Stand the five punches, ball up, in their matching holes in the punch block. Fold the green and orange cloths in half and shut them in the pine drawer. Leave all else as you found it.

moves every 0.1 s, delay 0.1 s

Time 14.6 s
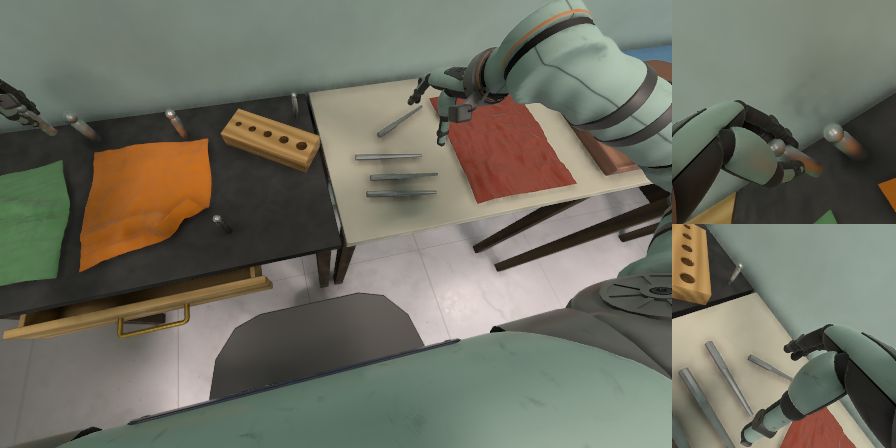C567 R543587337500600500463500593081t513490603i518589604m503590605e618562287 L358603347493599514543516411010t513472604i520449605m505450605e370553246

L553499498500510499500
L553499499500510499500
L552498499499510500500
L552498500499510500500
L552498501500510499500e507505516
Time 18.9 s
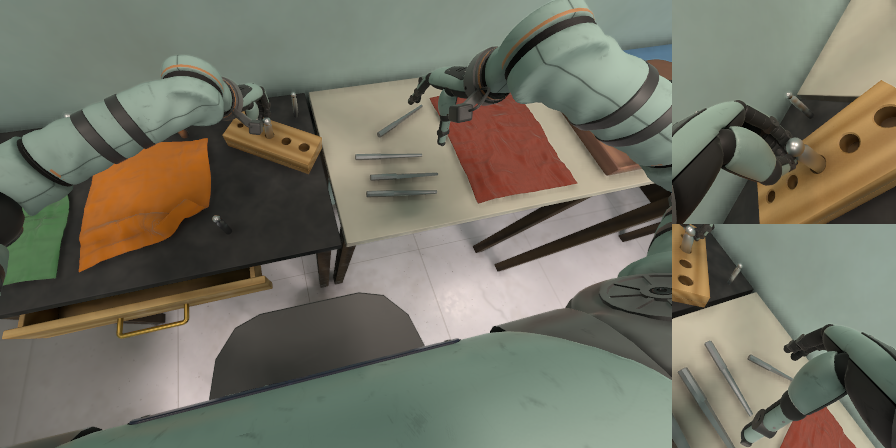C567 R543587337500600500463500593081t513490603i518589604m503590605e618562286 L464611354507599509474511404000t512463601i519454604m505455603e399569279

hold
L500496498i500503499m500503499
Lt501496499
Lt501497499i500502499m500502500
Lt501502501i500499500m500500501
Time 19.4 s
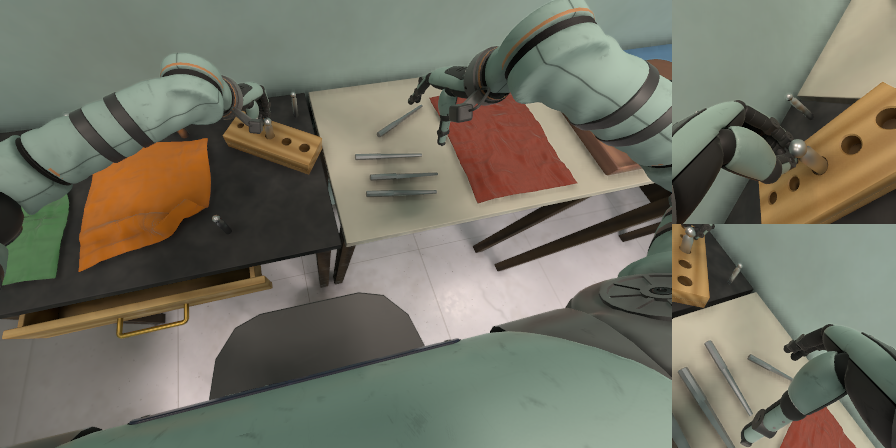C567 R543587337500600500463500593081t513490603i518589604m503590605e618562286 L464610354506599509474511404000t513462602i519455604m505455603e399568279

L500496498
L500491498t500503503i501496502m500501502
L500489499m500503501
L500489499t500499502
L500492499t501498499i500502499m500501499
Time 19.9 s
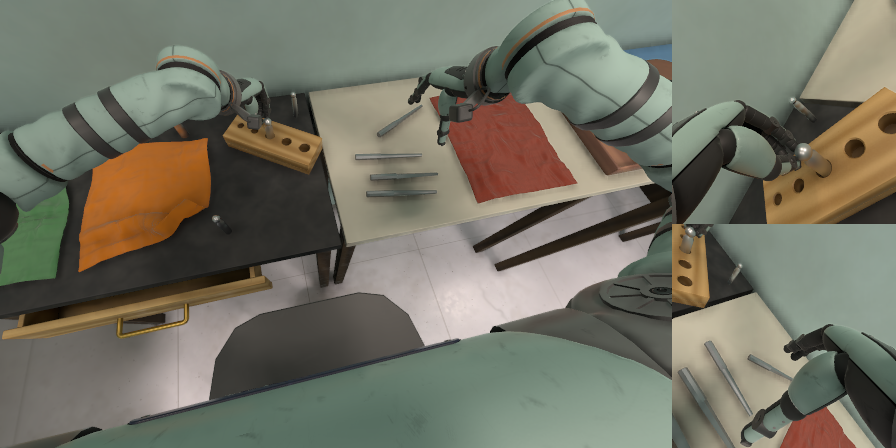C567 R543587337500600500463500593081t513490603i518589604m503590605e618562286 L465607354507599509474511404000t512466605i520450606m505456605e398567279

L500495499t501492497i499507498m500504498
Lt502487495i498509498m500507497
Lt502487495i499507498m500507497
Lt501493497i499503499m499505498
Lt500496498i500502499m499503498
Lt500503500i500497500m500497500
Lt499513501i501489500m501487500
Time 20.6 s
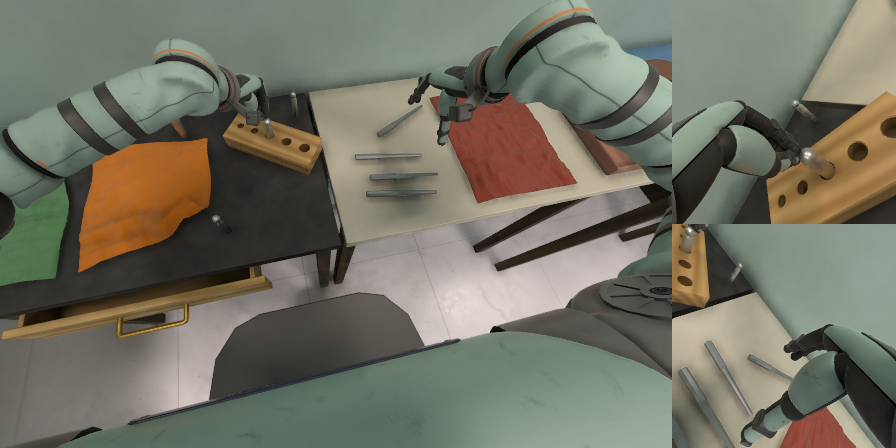C567 R543587337500600500463500593081t513490603i518589604m503590605e618562286 L465605354507599509474511404000t513462603i520455605m505458605e398566280

Lt499519501i501487500m500485500
Lt499518501i500487501m500485501
Lt500511500m500491500
Lt500504500
Li500499500
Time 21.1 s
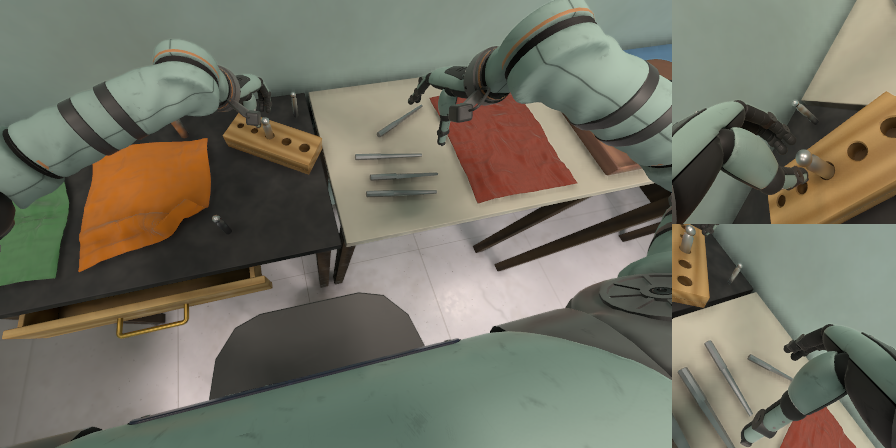C567 R543587337500600500463500593081t513490603i518589604m503590605e618562286 L465605354507599509474511404028t512481605i520440606m505441605e398566280

hold
hold
hold
hold
L500495499
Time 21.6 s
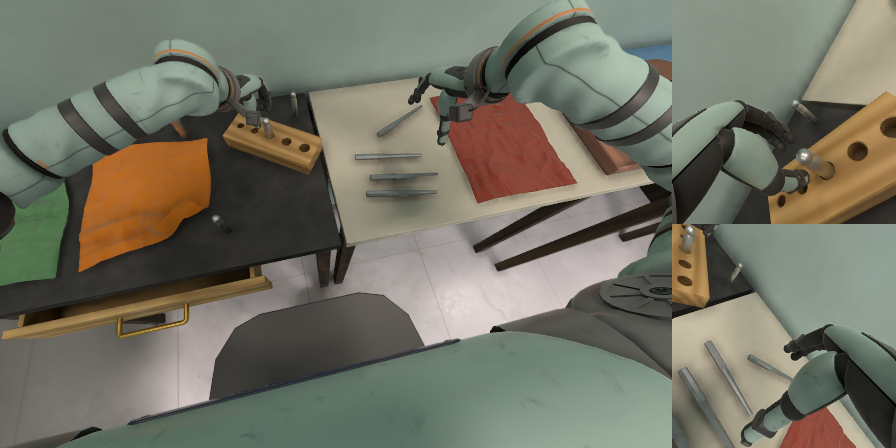C567 R543587337500600500463500593081t513490603i518589604m503590605e618562286 L465605354507599509474511404030t512482605i520439606m506439605e398566280

L500485499
L502476502
L509471513501500500500
L517473525502500501500
L523484535503500501500
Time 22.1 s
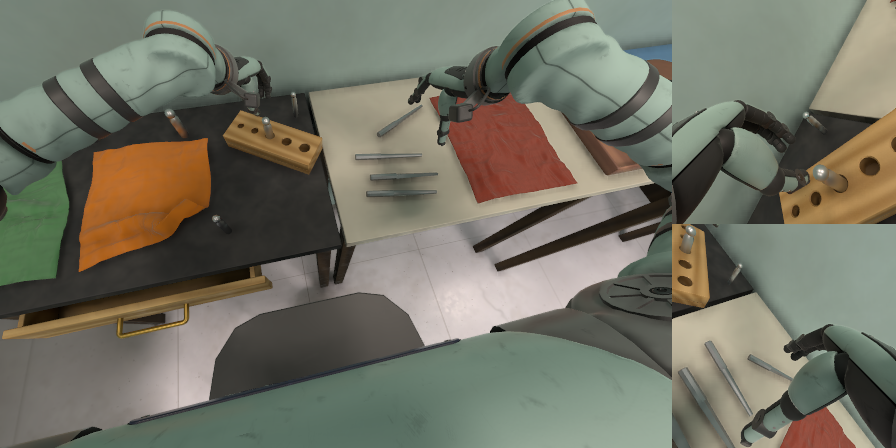C567 R543587337500600500463500593081t513490603i518589604m503590605e618562286 L467597357506599510474511404030t512482605i520439606m506439605e401561283

L525498538504500501500
L521514532504500501500
L514526522503500501500
L507526511
L501519502
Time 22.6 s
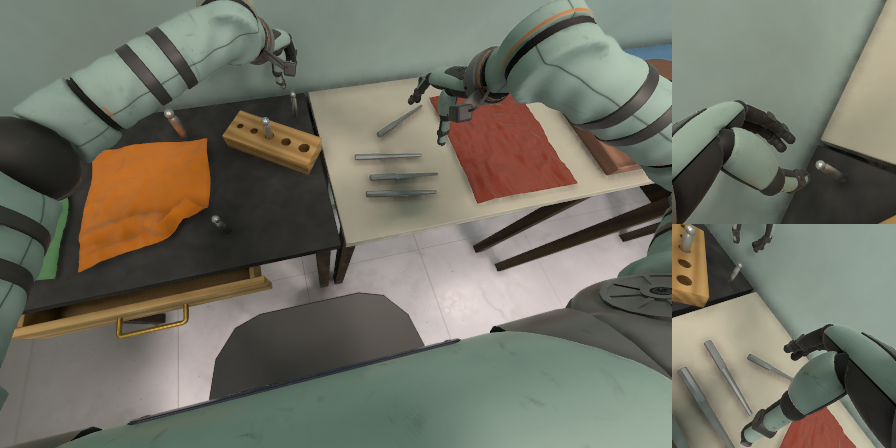C567 R543587337500600500463500593081t513490603i518589604m503590605e618562286 L478599375504599514474515405030t512482605i520439606m506439605e419562291

L499510499
hold
hold
L500500498t500499500i500501500
L500506499t500494500i500506500m500504500
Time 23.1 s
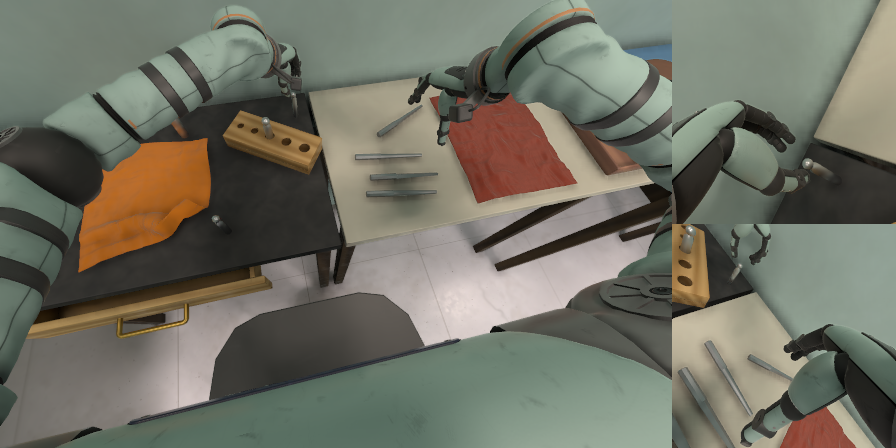C567 R543587337500600500463500593081t513490603i518589604m503590605e618562286 L479605376504599515474516405030t512482605i520439606m506439605e421564291

L501512500
L500517499t500495500i500506500m500504500
L499518499t500496500i500506500m500504500
L500516499t500496500i500506500m500504500
L500513498t500496500i500506500m500504501
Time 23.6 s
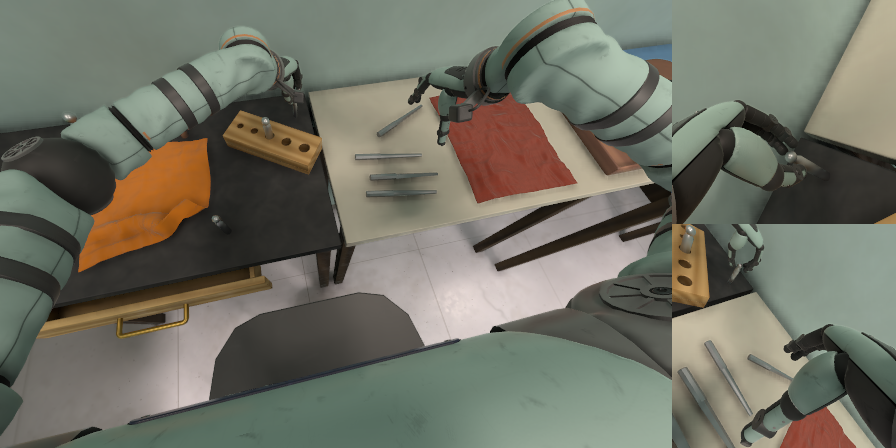C567 R543587337500600500463500593081t513490603i518589604m503590605e618562286 L479613377504599515474516405018t513476605i520447606m506444605e423568291

L499506498t500496500i500506500m500504501
Lt500495500i500507500m500505500
L499498499t500495500i500506499m500506499
Lt500500499i499503499m500506500
Lt500496499i499504499m500502499
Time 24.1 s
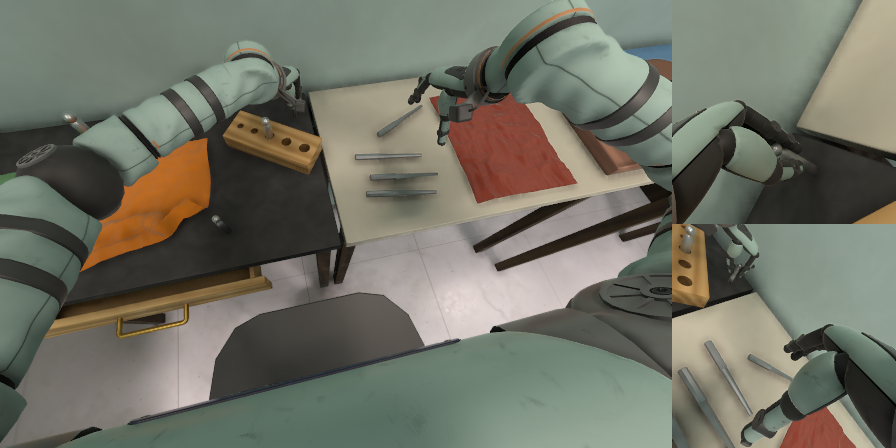C567 R543587337500600500463500593081t513490603i518589604m503590605e618562286 L479617376504599515474516405006t513471605i521455606m506450606e424570290

Lt501490497i498505499m499503498
Lt502484495i498507498m499504497
Li498507497m499506497
L499493498t502485495i498508497m500507497
L499486498
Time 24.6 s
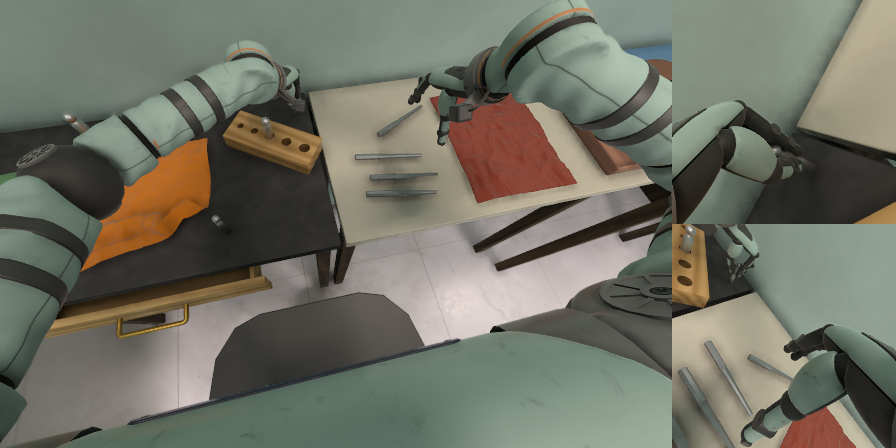C567 R543587337500600500463500593081t513490603i518589604m503590605e618562286 L479617376504599515474516405002t513470604i520457606m505451605e424570290

L496476497i498506498m500508497e494487503
L492469494e487484502
L480473487
L468481480499500500500
L460489477
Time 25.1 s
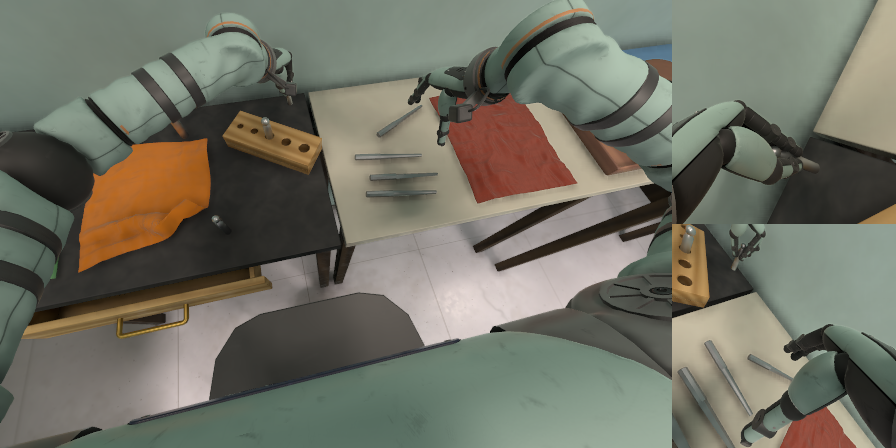C567 R543587337500600500463500593081t513490603i518589604m503590605e618562286 L475605374504599515474516405002t513469604i520458606m505451606e416565290

L458496476498500501500
L460500476
L465501478498500500500
L474503484
L483505490
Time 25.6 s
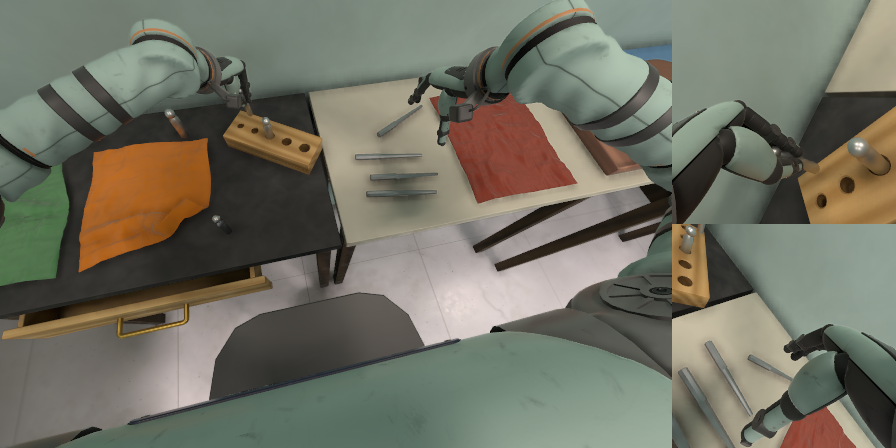C567 R543587337500600500463500593081t513490603i518589604m503590605e618562286 L454603362503599513474514404002t513469604i520458606m505451606e396564279

L492503495
hold
L499499499
hold
hold
L498499499497500497500t501486495i499505498m499508496
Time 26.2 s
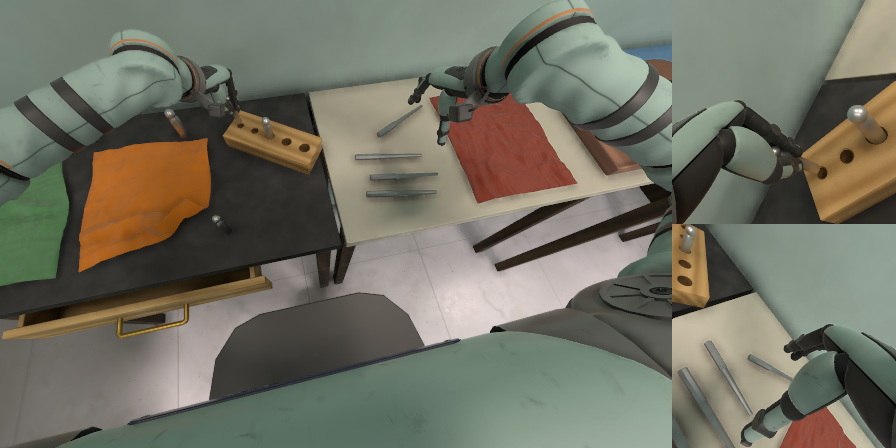C567 R543587337500600500463500593081t513490603i518589604m503590605e618562286 L449605359504599512474513404002t513469604i520458606m505451606e392565275

L496501499494500493500
L496502499495500493500
L497502499497500495500t501485495i499502499
L498502498498500497500i500499500
L499503498
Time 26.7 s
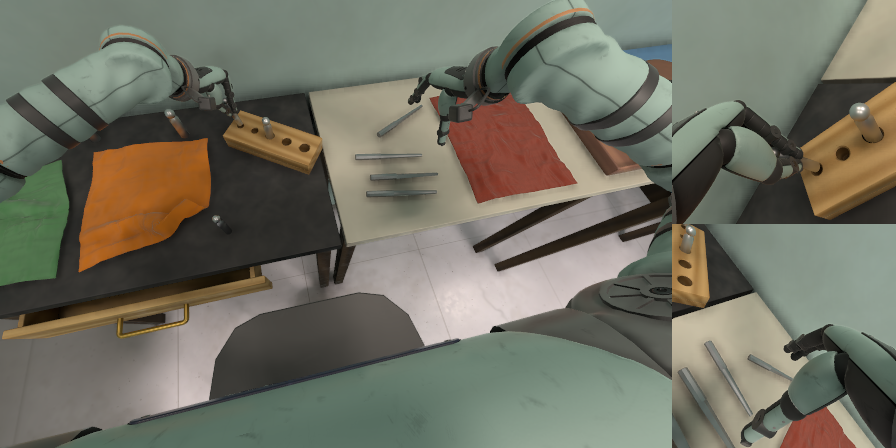C567 R543587337500600500463500593081t513490603i518589604m503590605e618562286 L448607359512599505475508404000t512469604i519461604m504451606e392565275

L500503499m500509495
L500503499
L500504499
L500504499
L500503498
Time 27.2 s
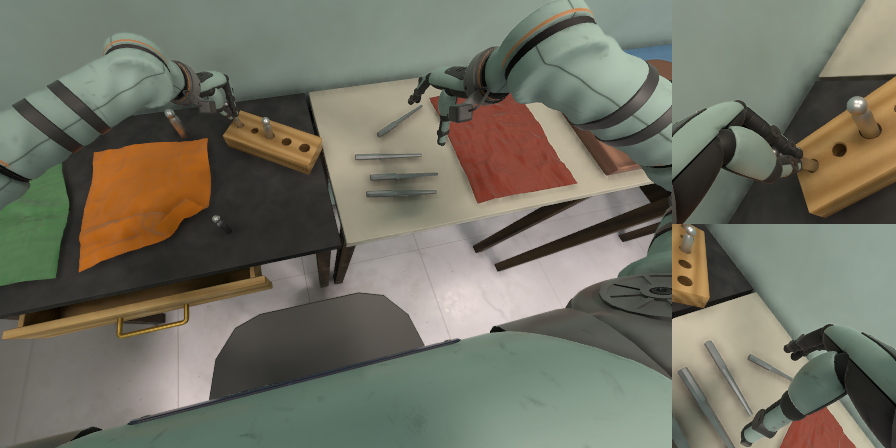C567 R543587337500600500463500593081t513490603i518589604m503590605e618562286 L448609359513599504475507404000t512468604i520461605m504451605e392566275

L500503498
L500504499
L499505499
L499506499t500487495
L499499499
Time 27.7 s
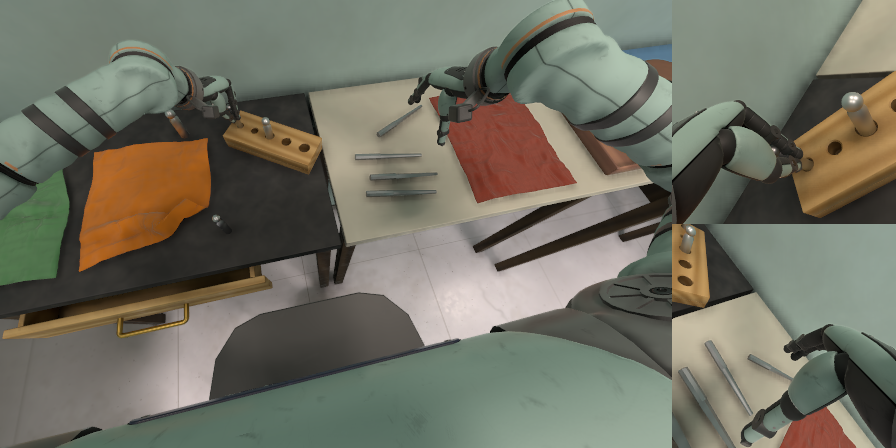C567 R543587337500600500463500593081t513490603i518589604m503590605e618562287 L448611359514599504475508404000t512468604i519461604m504450605e392567275

L498497499
hold
hold
hold
hold
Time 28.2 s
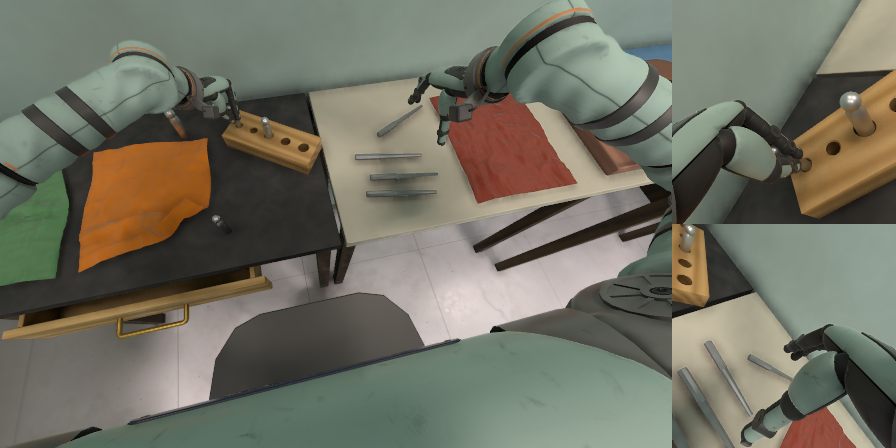C567 R543587337500600500463500593081t513490603i518589604m503590605e618562286 L448611359513599504475507404000t511468604i520461605m504450605e393567275

L499498499t501489496m500508497
Lt500496499m500503499
Lt500501500m500499500
Lt500501500i500498501m500499500
Lt500502500i500497501m500498500
Li501496501m500498499
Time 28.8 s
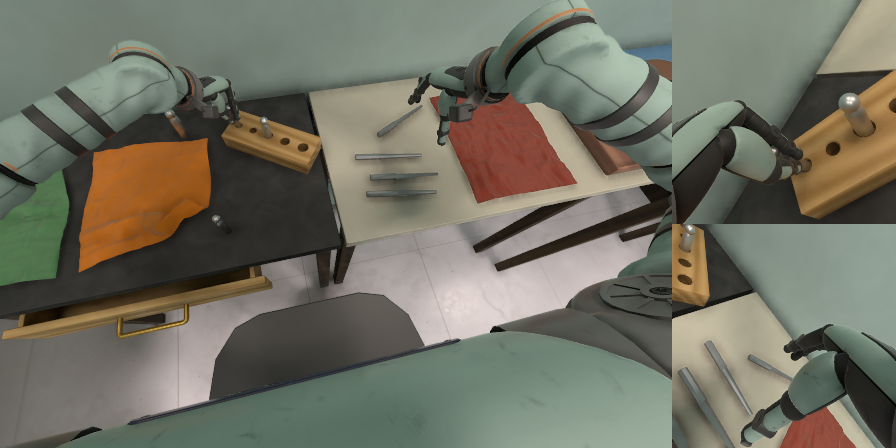C567 R543587337500600500463500593081t513490603i518589604m503590605e618562286 L448611359513599504475507404002t511470605i519461604m504448606e393567275

Lt500505500i501493501m500495500
Lt501510500i502481500m501489500
Lt502514500i500470497m501485500
Li499473495m501489500
Lt501507500i499488499m501496500
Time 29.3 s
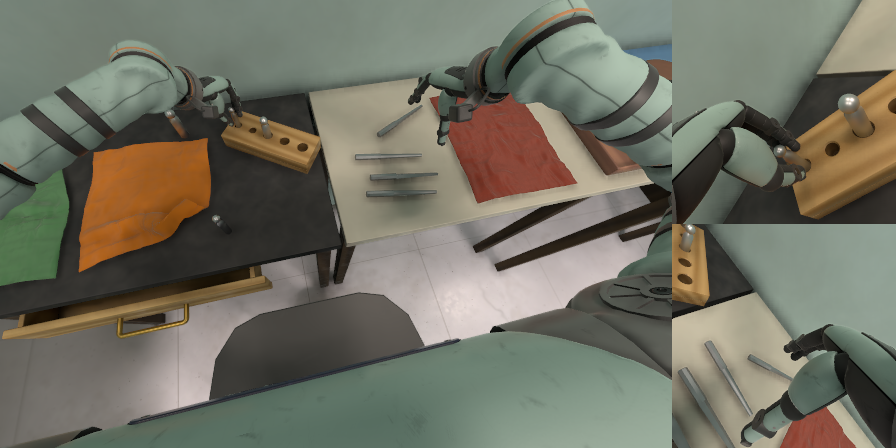C567 R543587337500600500463500593081t513490603i518589604m503590605e618562286 L448611359513599504475508404025t512479605i521445606m505437605e393567275

Li500500502m500502500
Lm500503500
L500498499
L500496499i500502500
L499487499
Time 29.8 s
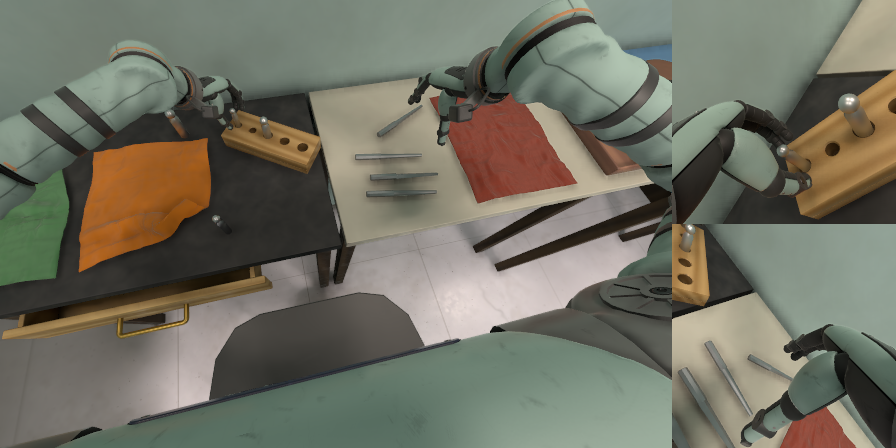C567 R543587337500600500463500593081t513490603i518589604m503590605e618562286 L448611359513599504475507404038t513486605i520434605m505435605e393567275

L496476499
L484472499500502502500
L469472499499504504500
L456482499498505505500
L450493499498505505500
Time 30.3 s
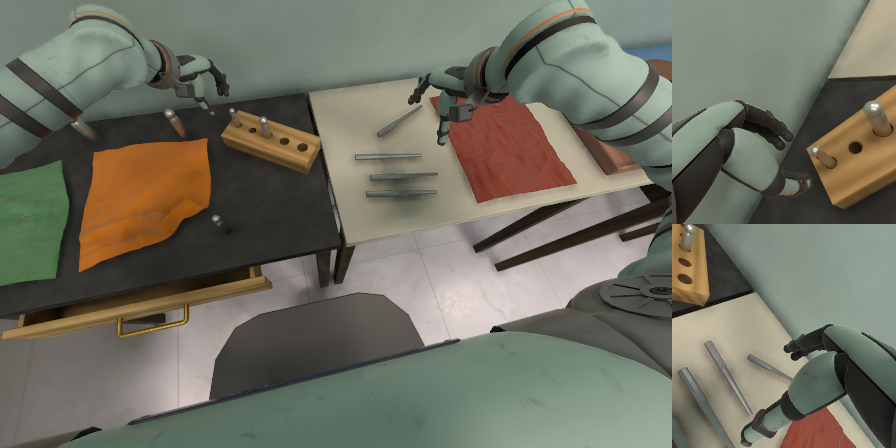C567 R543587337500600500463500593081t513490603i518589604m503590605e618562286 L440600359510599503472506404038t513486605i520435605m505435605e388560273

L449500500499505505500
L453504500499505506500
L467509499499504504500
L482512499499502502500
L493508499
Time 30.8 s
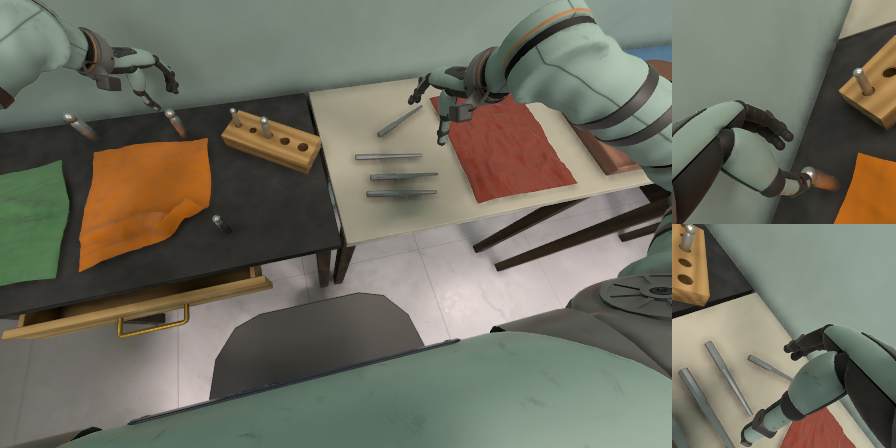C567 R543587337500600500463500593081t513490603i518589604m503590605e618562286 L416601360502600500463501407038t513486605i520435605m505435605e384558268

L499502499500500501500
L500499499
hold
L500500498t500498500i500502500m500502500
L501506499t500495500i500504500m500505500
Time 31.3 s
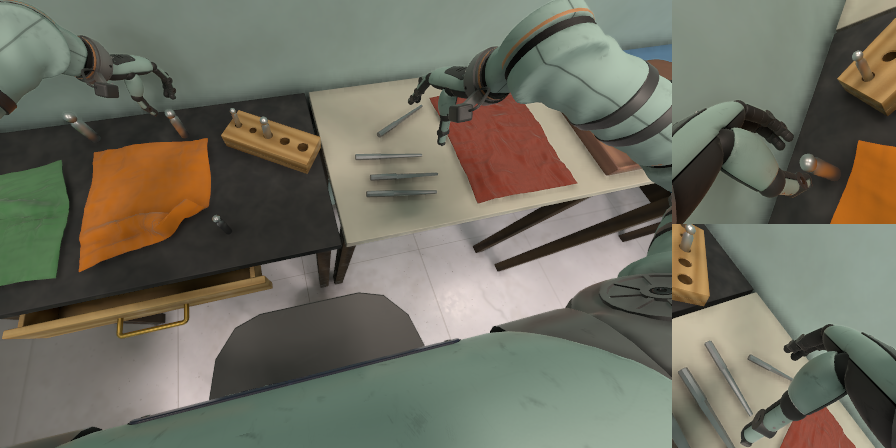C567 R543587337500600500463500593081t513490603i518589604m503590605e618562286 L414604360500600500462500407038t513486605i520435605m505436605e384559268

L501513499501500500500i500504500m500505500
L501517499t500495500i500504500m500505500
L500519499t500495500i500504500m500505500
L500518499t500495500i500504500m500505500
L501515499t500495500i500504500m500505500
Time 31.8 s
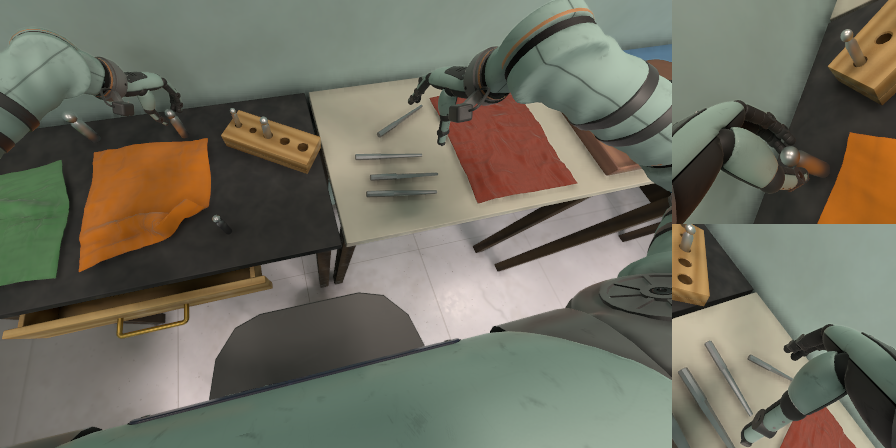C567 R543587337500600500463500593081t513490603i518589604m503590605e618562286 L414613360500600500462500407024t513479605i520442605m505443605e385563268

L500508498500500501500t500495500i500504500m500505500
L500501498t500495500i500504500m500505500
Lt500495500i500504500m500505500
Lt500500499i500504500m500500499
Lt500495499i500501500m500502499
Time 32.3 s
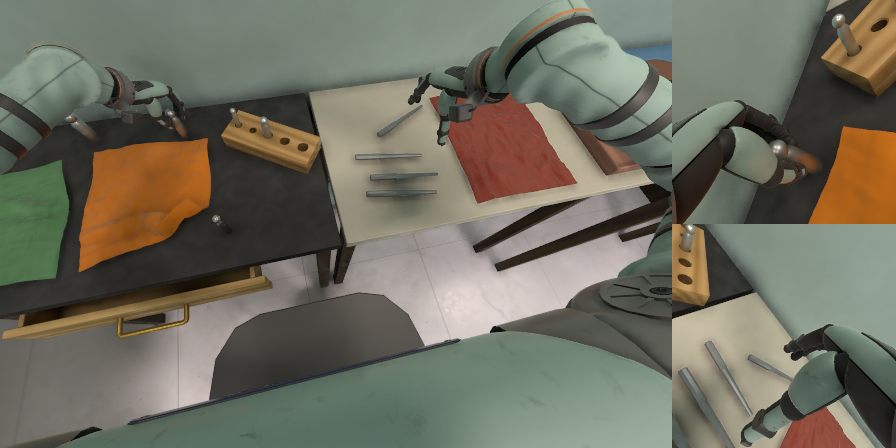C567 R543587337500600500463500593081t513490603i518589604m503590605e618562286 L414616360500600500462500407015t513475605i520446605m505448606e385566268

L500499499t501490497i500502499m500505498
Lt501488497i499503499m500506498
L500498499
L500493499i499505499
L500485499t500489497
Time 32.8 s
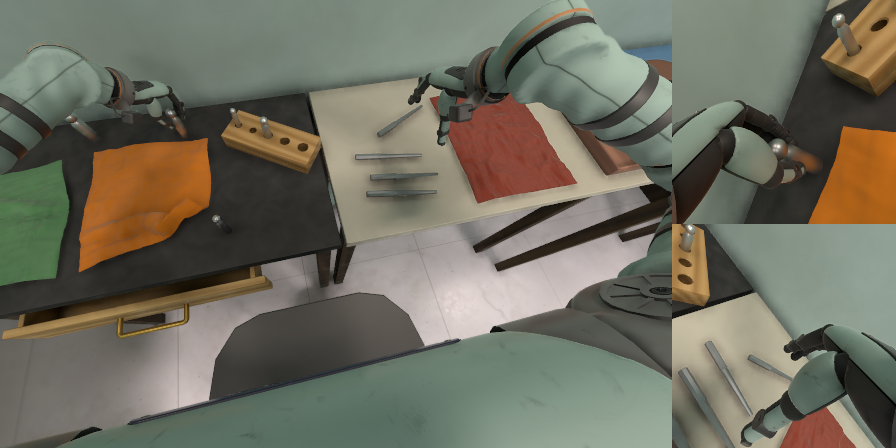C567 R543587337500600500463500593081t513490603i518589604m503590605e618562286 L414616360500600500462500407013t513473605i520446605m505449606e386566268

L500471499m500506498
L501459498i499505498
L503451497t501488496i499506498m500507497
L507450496t501486496
L523465491
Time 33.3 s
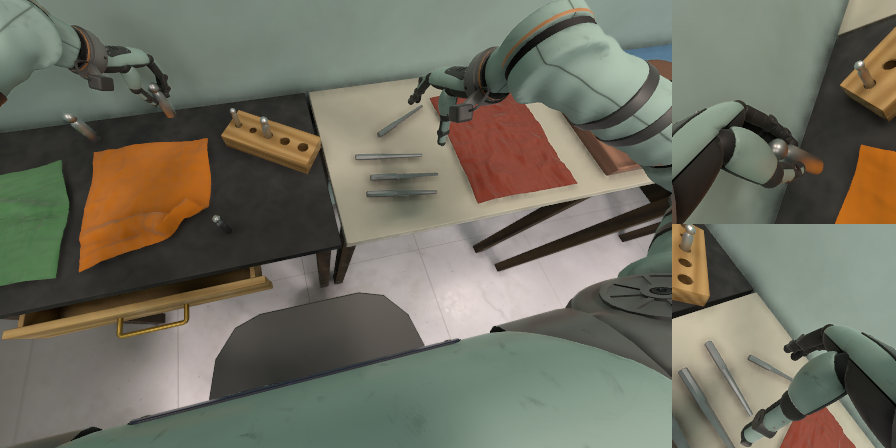C567 R543587337500600500463500593081t513490603i518589604m503590605e618562286 L415597359499600500462500407013t513473605i520447605m505449606e383557268

L540484485i499507498
L549495483t501486495
L551498484
L552498486
L552499488
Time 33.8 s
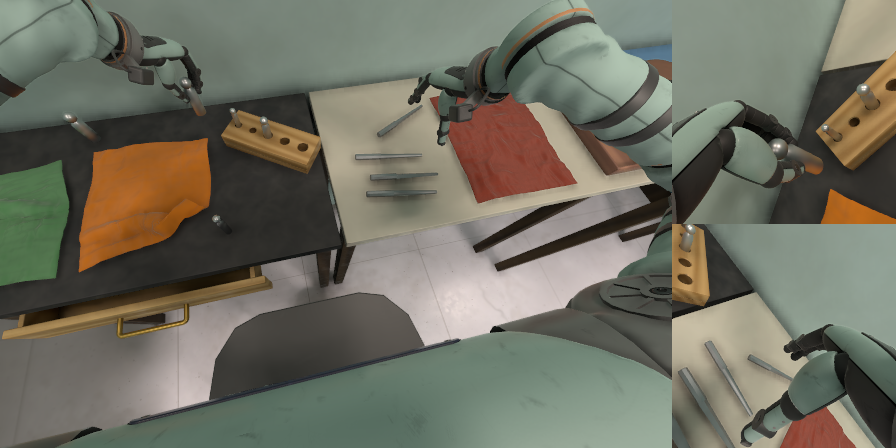C567 R543587337500600500463500593081t513490603i518589604m503590605e618562286 L438591352499600500462500407012t513473605i520447605m505449606e384553270

L552498491
L553498494
L553498496
L551500498
L537514500
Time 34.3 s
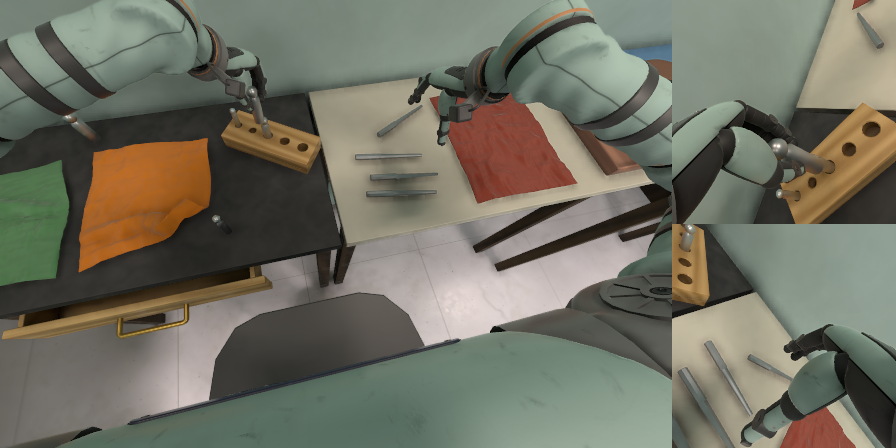C567 R543587337500600500463500593081t513490603i518589604m503590605e618562286 L468591349499600500462500407012t513473604i520447605m505449606e397553282

L521530500
L508530499
L501523498
L498512499
hold
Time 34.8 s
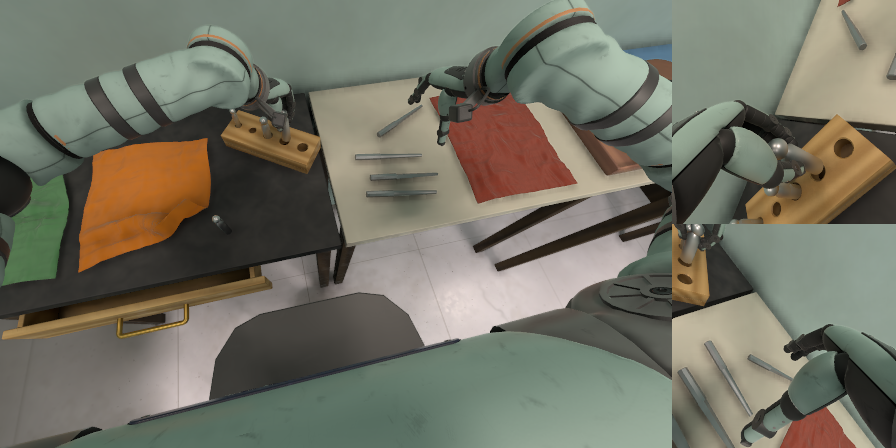C567 R543587337500600500463500593081t513490603i518589604m503590605e618562286 L476605349500600500462500407012t513473604i520447605m505449606e405561286

hold
hold
hold
L498500499
L496501499501500499500
L495501500501500498500
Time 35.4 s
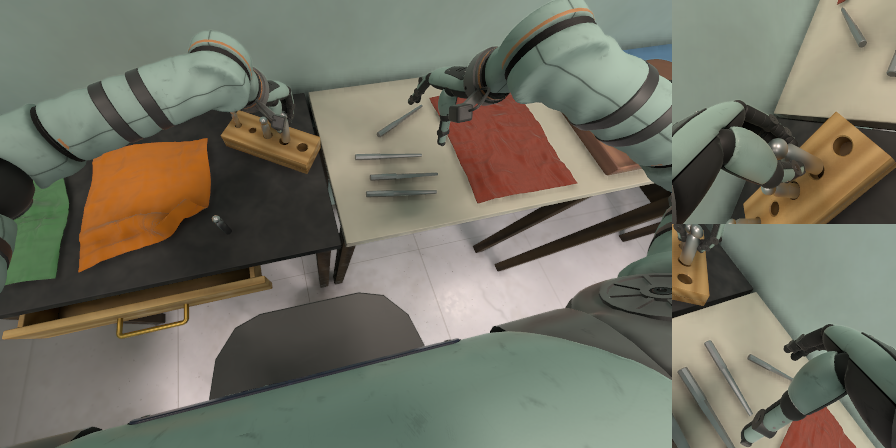C567 R543587337500600500463500593081t513490603i518589604m503590605e618562286 L476606349500600500462500407012t513473604i520447605m505449606e405562285

L496501500
L497502499
L499503499
L499504499
L499503499
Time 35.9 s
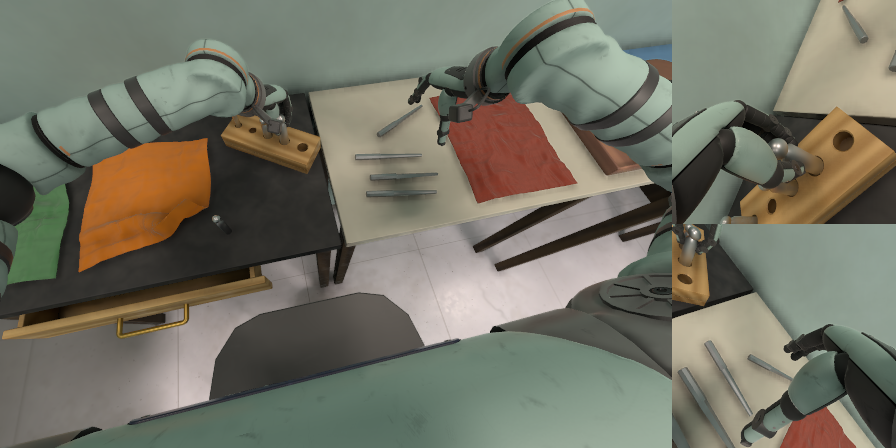C567 R543587337500600500463500593081t513490603i518589604m503590605e618562286 L475608349501600501462501407012t513473604i520447605m505449606e404564284

L499503499
L499503499
L500503499
L500503498
L500503498
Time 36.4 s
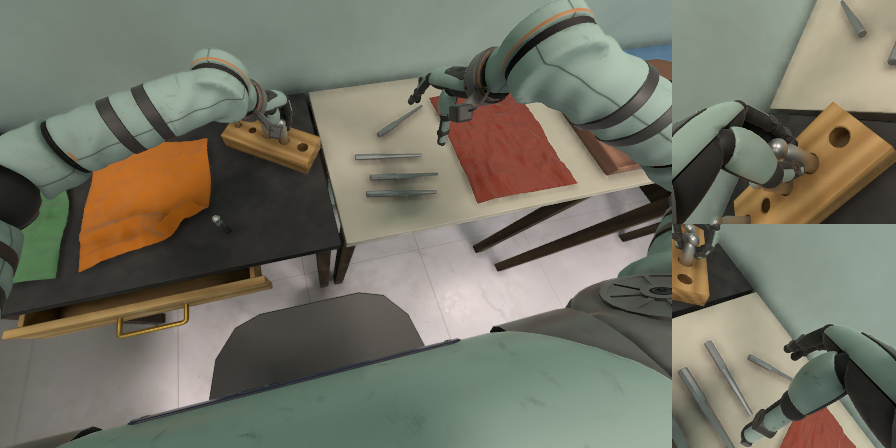C567 R543587337500600500463500593081t513490603i518589604m503590605e618562286 L475611350501600501462501407012t513473604i520447605m505449606e404566284

L499503499
L499503499
L500503498
L500504498
L499506499
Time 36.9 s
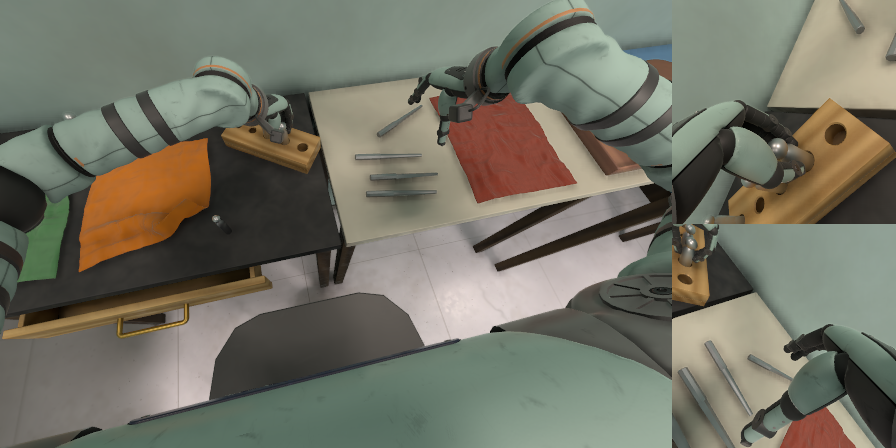C567 R543587337500600500463500593081t513490603i518589604m503590605e618562287 L475613350501600501462502407012t513473604i520447605m505449605e405567284

L499498499
hold
hold
hold
Lt502487496
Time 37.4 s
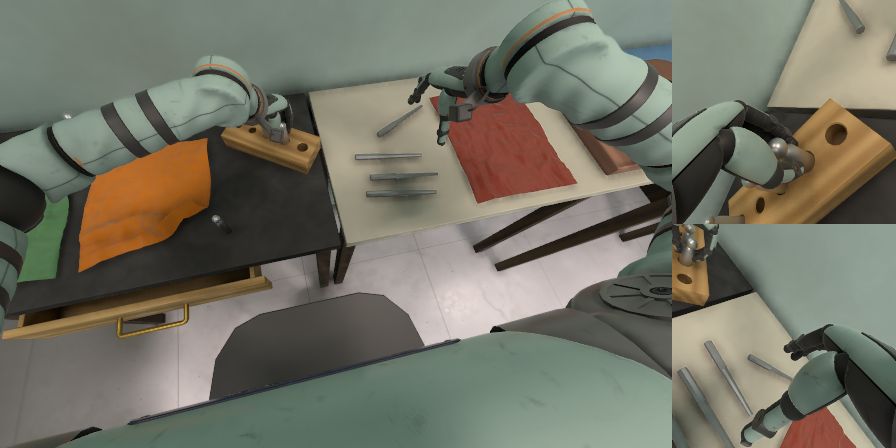C567 R543587337500600500463500593081t513490603i518589604m503590605e618562286 L475613350501600501462501407012t513473604i520447605m505449605e405567283

hold
Lt501493499i499504499m500504499
Lt499500500i500501500m500501500
Lt500501500i500499500m500499500
Lt500501500i500498500m500498500
Lt500501500i500497500m500497500
Lt500502500i500497500m500497500
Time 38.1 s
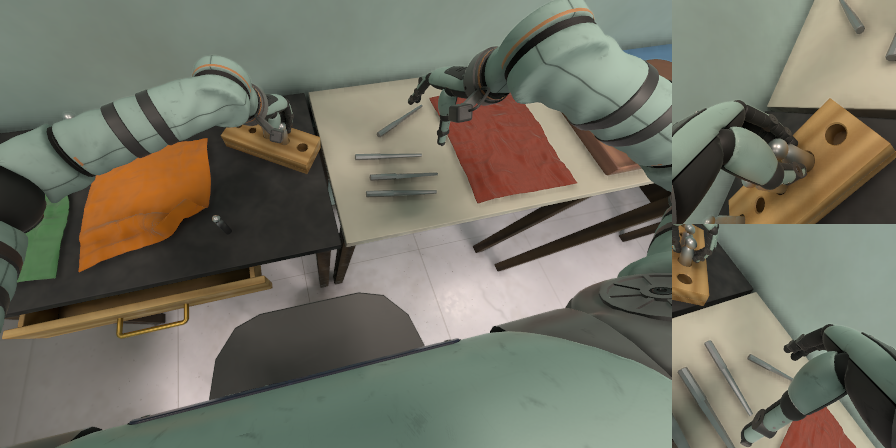C567 R543587337500600500463500593081t513490603i518589604m503590605e618562286 L474613350501600501462501407016t513475605i520446605m506448606e405567284

Lt500508500i500492500m500491500
Li500494500
hold
hold
hold
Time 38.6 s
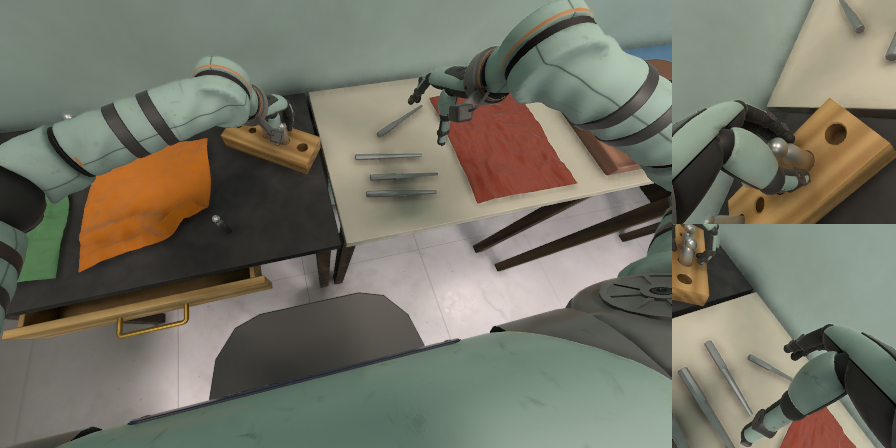C567 R543587337500600500463500593081t513490603i518589604m503590605e618562286 L474613350501600501462501407032t513483605i520438606m506438606e405567283

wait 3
L500492499
L500480499
L498469496500501499500
L495460492500502499500
L490465481500505500500
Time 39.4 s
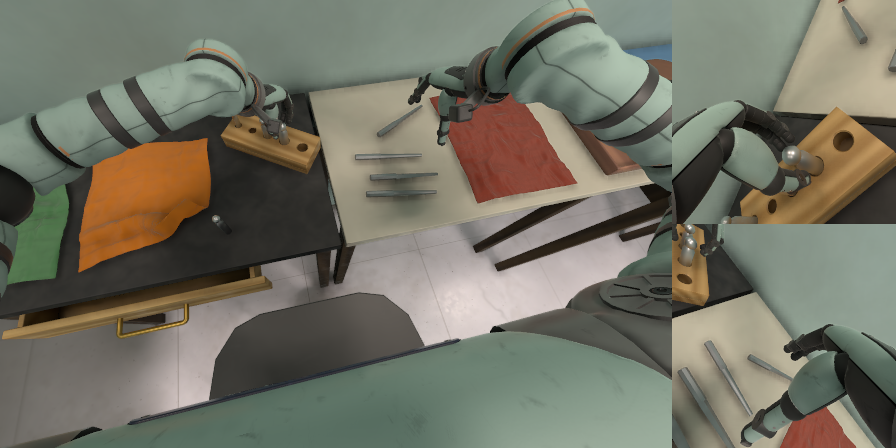C567 R543587337500600500463500593081t513490603i518589604m503590605e618562286 L474605349502600501462502408033t513483605i520438606m506438606e403563284

L482481465500509501500
L477494455500512500500
L475499452499513500500
L475500452499513501500
L476500452499513501500
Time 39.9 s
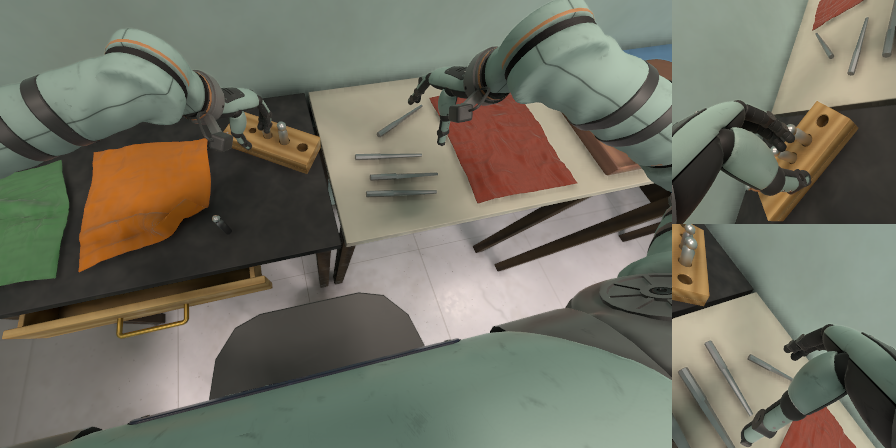C567 R543587337500600500463500593081t513490603i518589604m503590605e618562286 L465596331502600502446502416033t513483605i520438606m506438606e387557273

L476500453499514500500
L476500453498514500500
L478503455499512500500
L481511461499510501500
L487517472499508501500
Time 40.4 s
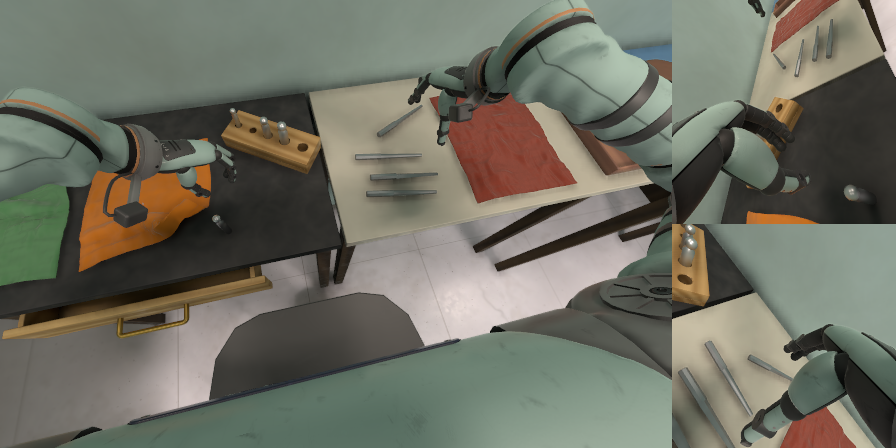C567 R543587337500600500463500593081t513490603i518589604m503590605e618562287 L452597306501600501427502431033t513483605i520438606m506438606e372552251

L494520488
L498515497
L500506499
hold
hold
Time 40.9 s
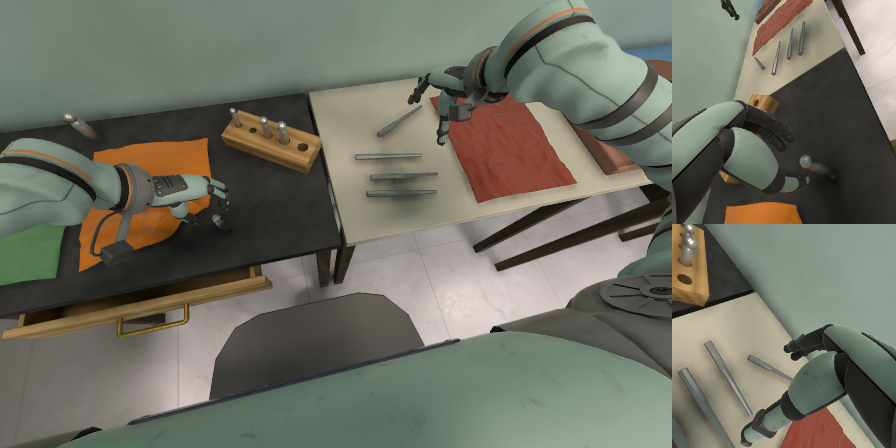C567 R543587337500600500463500593081t513490603i518589604m503590605e618562287 L448605299500600500423500437033t513483605i520438605m506438606e369554243

hold
hold
L501506500t500493500i500506500m500506500
L501513499
L501517499500499500500i500506500m500506500
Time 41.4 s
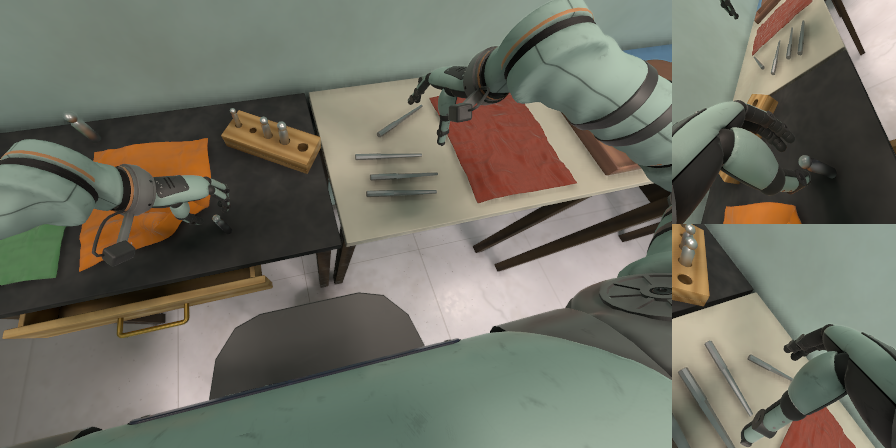C567 R543587337500600500463500593081t513490603i518589604m503590605e618562287 L449606299500600500423500437030t513482605i520439606m506439606e370555244

L500518499t500495500i500506500m500506500
L500516498t500495500i500506500m500506500
L500512499t500495500i500506500m500506500
L500506499t500494500i500506500m500506500
Lt499494500i500506500m500506500
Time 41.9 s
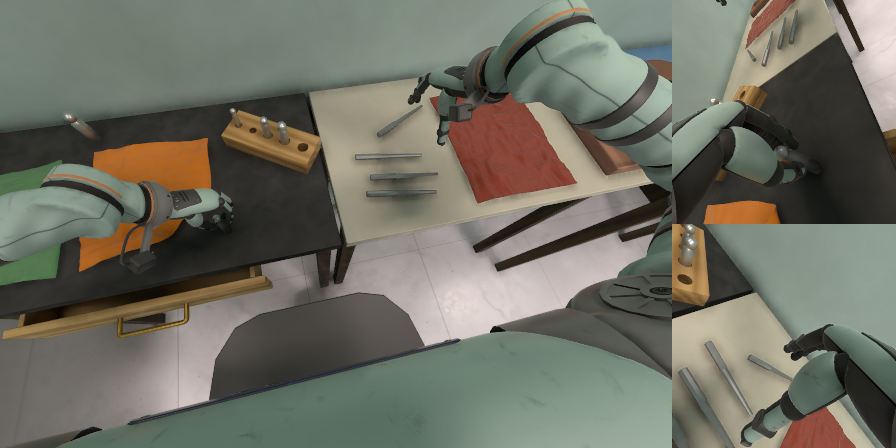C567 R543587337500600500463500593081t513490603i518589604m503590605e618562287 L449616299500600500423500436012t513473605i520449606m506449606e371561243

Lt500498499i499502499m500502499
Lt500492497i499503498m499504497
Lt501487495i498505497m499505496
Lt502484494i499507497m499507496
Lm500507497
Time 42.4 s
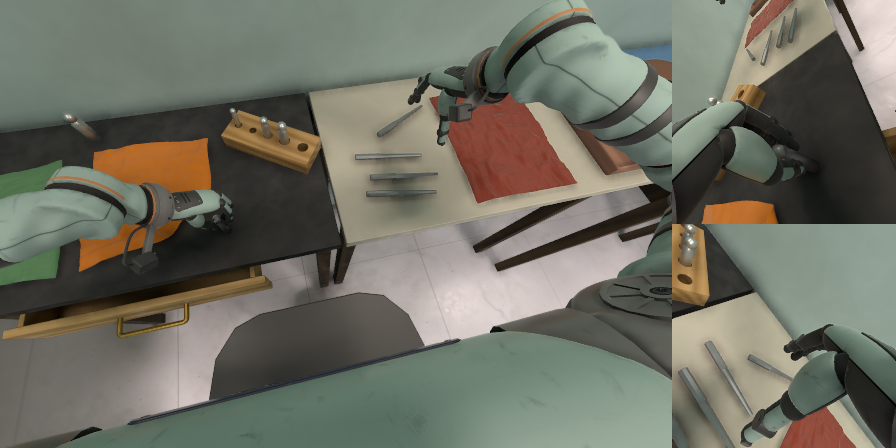C567 R543587337500600500463500593081t513490603i518589604m503590605e618562287 L449616299500600500423500436007t513471605i520451605m505451605e371562243

Lt501486495
L500493499i498507498
L500486500
L501475504
L502468511
